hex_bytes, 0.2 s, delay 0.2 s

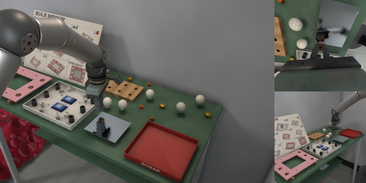R -130 637 783, 0 100 0, -22 0 -97, 15. Base. Camera 702, 2 58 81, 100 -3 0

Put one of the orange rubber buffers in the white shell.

61868280A7F47ED75CF00800800800
